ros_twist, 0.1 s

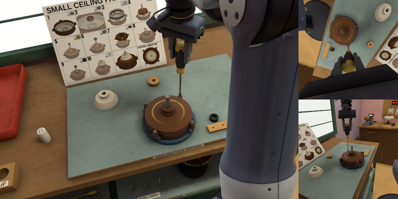R 473 -152 235, 1 -1 -100, 92 39 0, 33. Base. Camera 22 190 674, 61 -31 -73, -53 -84 -8

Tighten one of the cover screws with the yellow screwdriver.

twist: {linear: {x: 0.009, y: 0.005, z: 0.000}, angular: {x: -0.01, y: 0.03, z: -2.22}}
gripper: {position: 0.024}
cmd_vel: {linear: {x: 0.000, y: 0.000}, angular: {z: 0.00}}
